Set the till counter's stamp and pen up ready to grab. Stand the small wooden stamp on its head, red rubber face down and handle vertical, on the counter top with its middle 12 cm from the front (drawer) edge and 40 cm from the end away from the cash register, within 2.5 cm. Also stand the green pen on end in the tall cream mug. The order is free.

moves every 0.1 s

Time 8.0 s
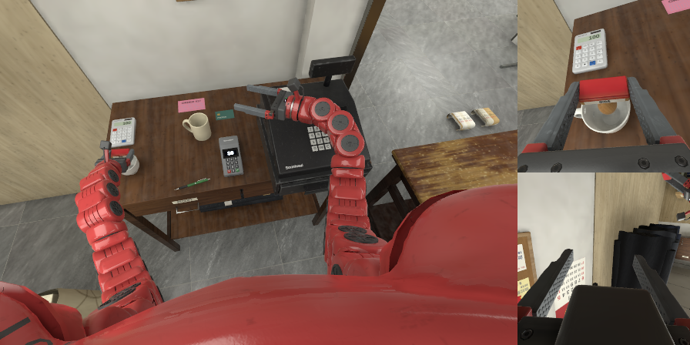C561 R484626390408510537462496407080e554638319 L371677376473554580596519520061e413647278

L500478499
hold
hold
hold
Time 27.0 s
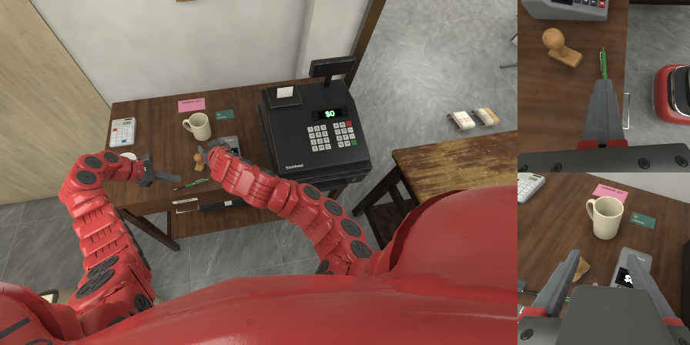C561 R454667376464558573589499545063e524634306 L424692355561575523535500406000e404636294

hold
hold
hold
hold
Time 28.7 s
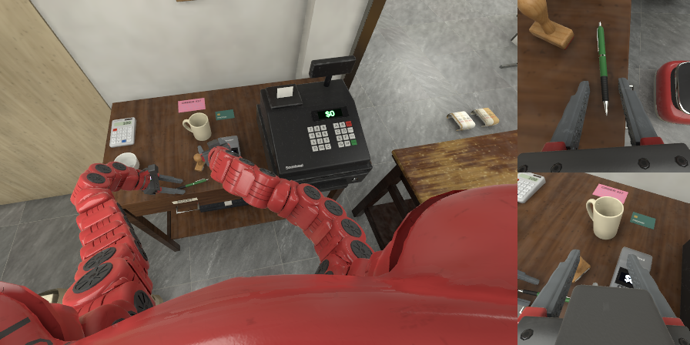C561 R454667376464558573589499545063e524634306 L423707354562575523535500406038e404638298

L501500499
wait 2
L501500499500500500462
L501499499
hold
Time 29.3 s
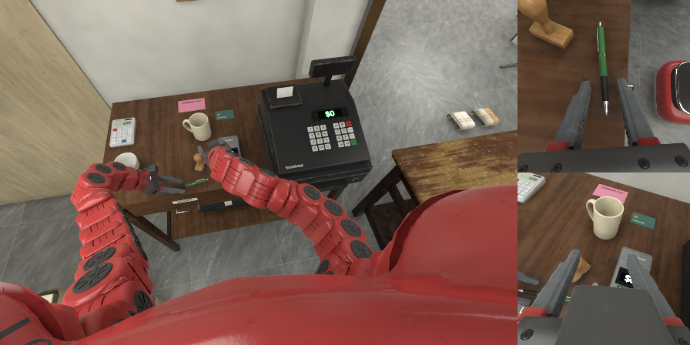C561 R454667376464558573589499545063e524634306 L423707354562575523535500406027e404638298

hold
hold
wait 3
L501495499
L501490499
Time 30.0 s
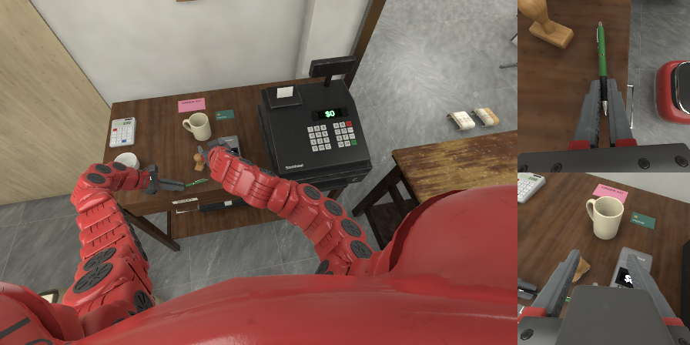C561 R454667376464558573589499545063e524634306 L423707354562575523535500406008e404638298

L501481500
L501473500
L501468499
L501467497500501500500
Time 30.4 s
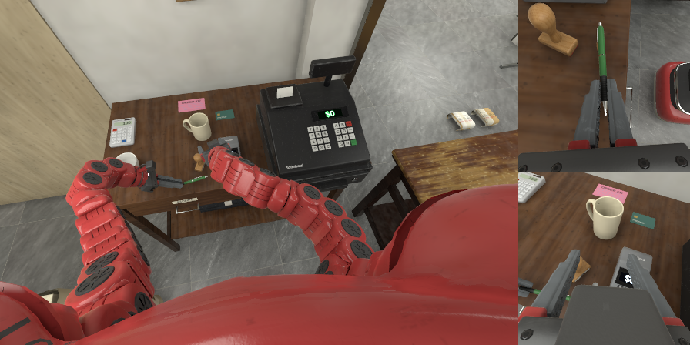C561 R454667376464558573589499545063e524634306 L423700354561576523535500406008e404638296

L501472499
L501478499
hold
L501493499
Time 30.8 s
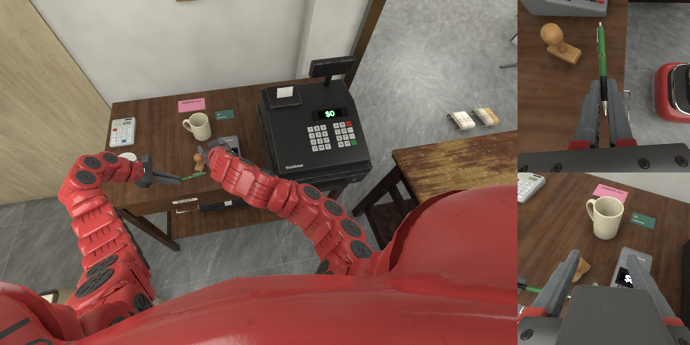C561 R454667376464558573589499545063e524634306 L423693354561576523534500406008e403636295

hold
hold
hold
L500497502502501501500
L500495505504502502500
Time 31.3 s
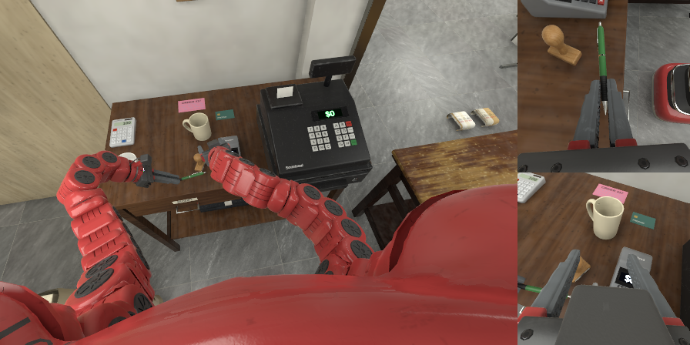C561 R454667376464558573589499545063e524634306 L423692354561576523534500406008e403636295

L499491510508504504500
L498487515512506507500
L497483520516508509500
L497481523519510511500
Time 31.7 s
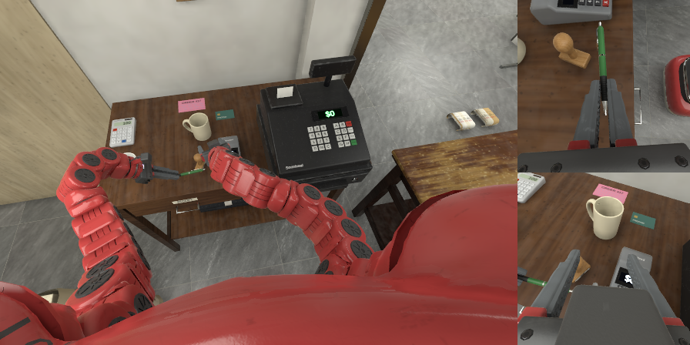C561 R454667376464558573589499545063e524634306 L422689358558577527529512405008e404635295

L498480524520511512500
L499480524520511512500
L499479524519511513500
L499478525519511514500
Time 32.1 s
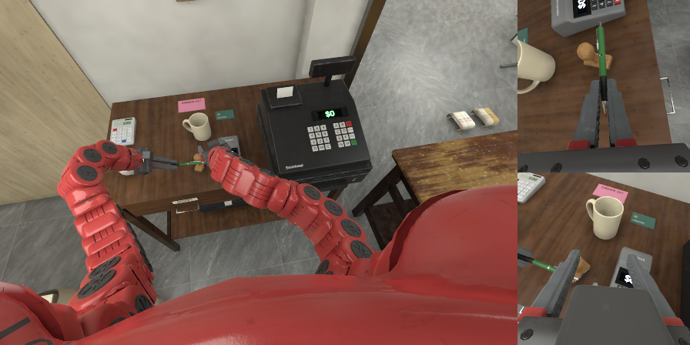C561 R454667376464558573589499545063e524634306 L421683366552577537514535407008e406634296

L500479525519511514500
L501479525519511514500
L501479524518511515500
L502479524518511516500
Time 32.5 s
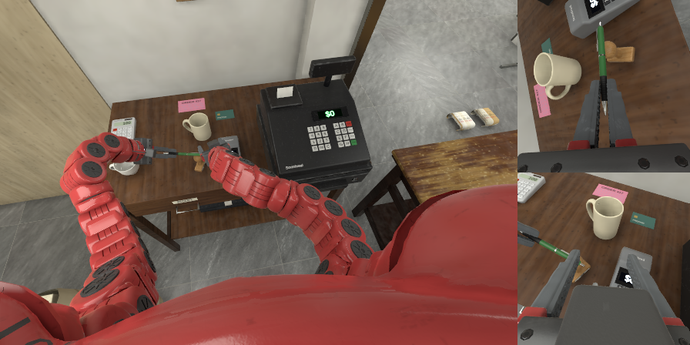C561 R454667376464558573589499545063e524634306 L421677374545576547496554416008e408633297

L502479524517511517500
L503480524517511517500
L503481524516512517500
L504481523515512517500
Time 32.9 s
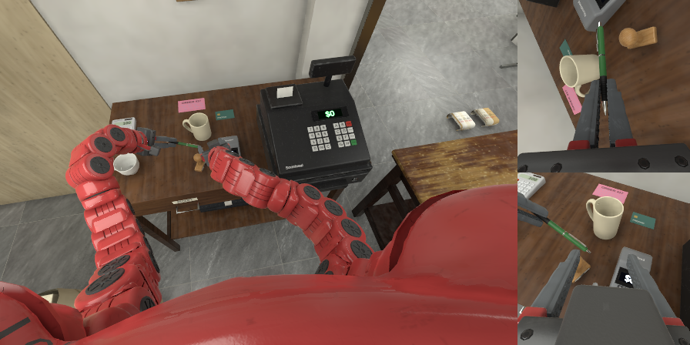C561 R454667376464558573589499545063e524634306 L421671382537574555475565429008e412632299

L504482523515512518500
L504482523515512519500
L504482523515512519500
L505483523514512519500
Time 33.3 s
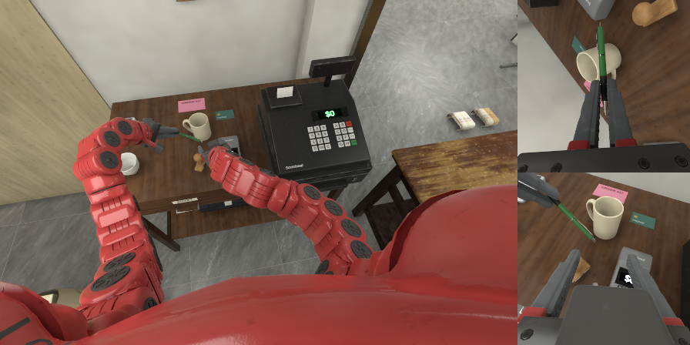C561 R454667376464558573589499545063e524634306 L422666390531572562453568444008e415631301

L505484523513512519500
L505485523513512519500
L506485523512512519500
L506486522512512519500
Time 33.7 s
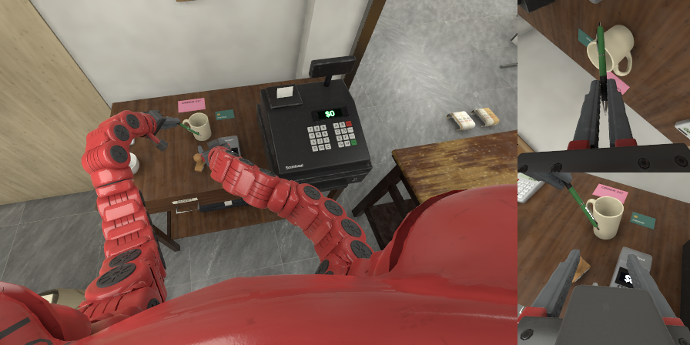C561 R454667376464558573589499545063e524634306 L424662397525569568433563461008e418629304

L505487523512512519500
L505488523512512519500
L505489523511512520500
L505490523511512520500
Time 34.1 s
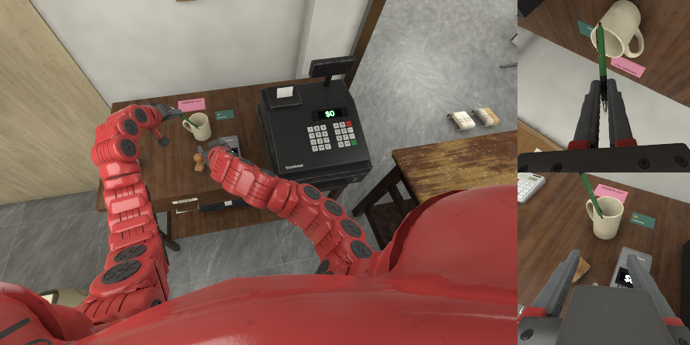C561 R454667376464558573589499545063e524634306 L425658405521565573417551478008e421628308

L505490523511513520500
L506491523511513519500
L506492521510512518500
L504494519509510516500
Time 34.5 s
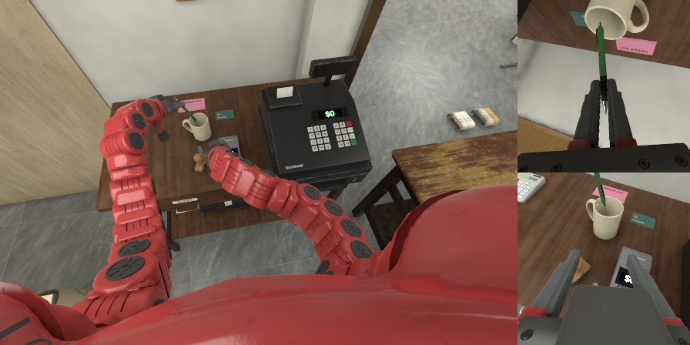C561 R454667376464558573589499545063e524634306 L426656413518560578406534496008e424626312

L503495514507508513500
L502495511506506509500
L502496506504503506500
L501498502
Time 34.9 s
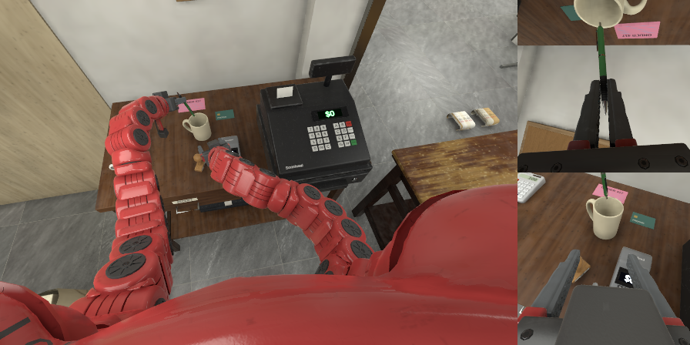C561 R454667376464558573589499545063e524634306 L427655417518557580403522505008e426626314

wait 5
L500498499
hold
hold
L500503499
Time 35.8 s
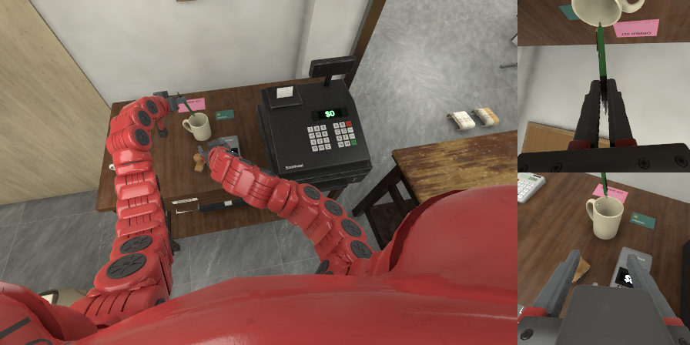C561 R454667376464558573589499545063e524634306 L427655417517557581402521505008e426626314

L500509498
L500519498
L501529498
L501538499500500500500
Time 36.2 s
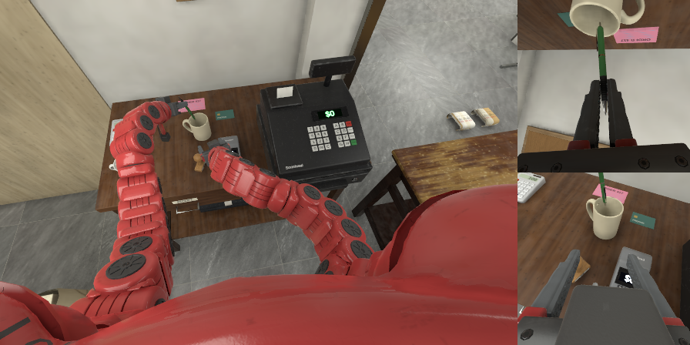C561 R454667376464558573589499545063e524634306 L427661417517557580402521506008e426628313

L501544499
L502546499
L501544498500500500500
L500535498
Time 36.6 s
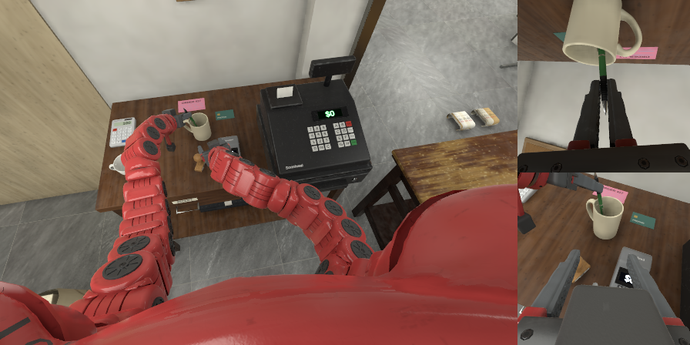C561 R454667376464558573589499545063e524634306 L427676417517557580403522506008e428633313

L501527498
L501516499
L501510498
L501504499
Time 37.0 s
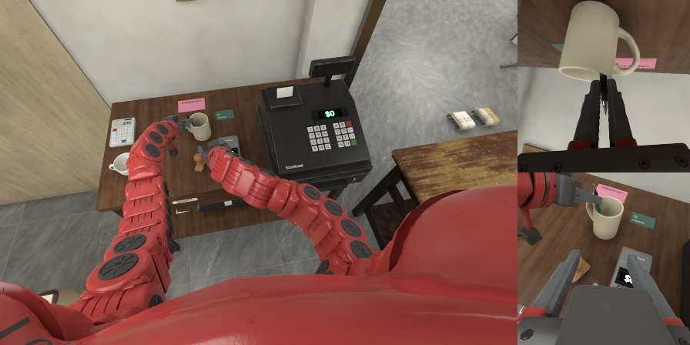C561 R454667376464558573589499545063e524634306 L427682417517557580403521506008e428635314

hold
hold
hold
L501500499499500500540
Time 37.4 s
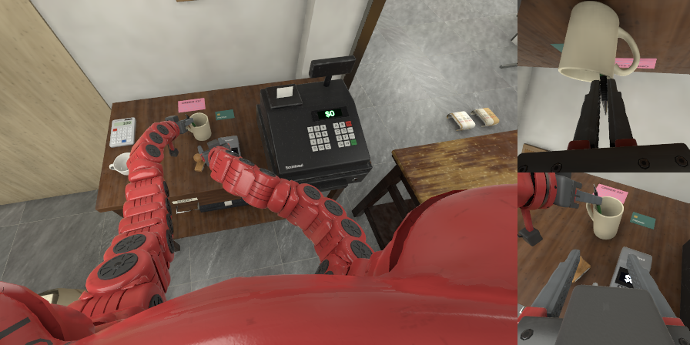C561 R454667376464558573589499545063e524634306 L427682417517557581403521506008e428635314

L501500499499500500540
L501499499500500500540
L501498499500500500531
hold
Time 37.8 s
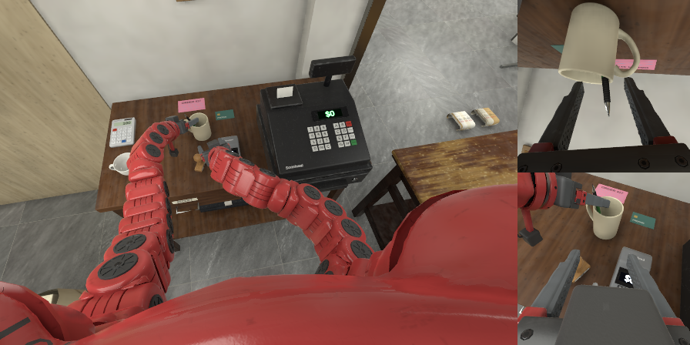C561 R454667376464558573589499545063e524634306 L427682417517557580403522506057e428635314

hold
hold
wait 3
L500497498
L500493496
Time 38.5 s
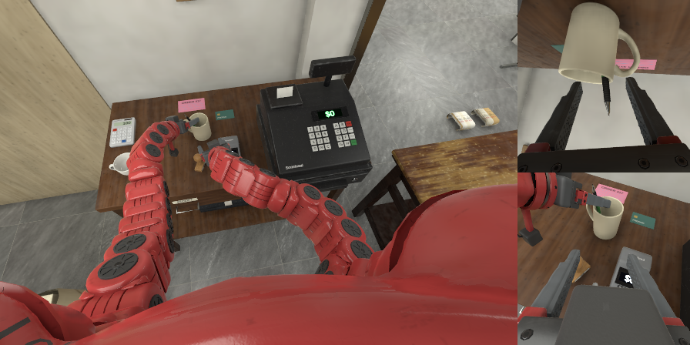C561 R454667376464558573589499545063e524634306 L427682417517557580403522506058e428635314

L499488492
L497479485
L495470478
L493462472
